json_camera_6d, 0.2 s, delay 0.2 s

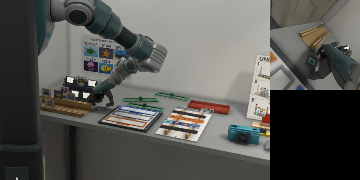R -158 78 1793, -3 92 39, -100 -6 5, 30, tips 16 16 107, 16 78 108, 6 43 74, -10 40 66, -21 39 60. Base. Camera 651, 4 -95 -31
{"arm": {"position": [-0.158, 0.078, 1.793], "rotation": [-0.070, 0.389, -0.919, -0.997, -0.059, 0.051], "gripper": 0.030, "thumb": [0.016, 0.016, 0.107], "index": [0.016, 0.078, 0.108], "middle": [0.006, 0.043, 0.074], "ring": [-0.010, 0.040, 0.066], "little": [-0.021, 0.039, 0.060]}, "base": [0.000, 0.000, 0.000]}

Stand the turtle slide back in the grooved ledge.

{"arm": {"position": [-0.157, 0.080, 1.794], "rotation": [-0.070, 0.389, -0.918, -0.997, -0.059, 0.051], "gripper": 0.030, "thumb": [0.016, 0.016, 0.107], "index": [0.016, 0.079, 0.108], "middle": [0.006, 0.044, 0.074], "ring": [-0.010, 0.040, 0.067], "little": [-0.021, 0.040, 0.059]}, "base": [0.000, 0.000, 0.000]}
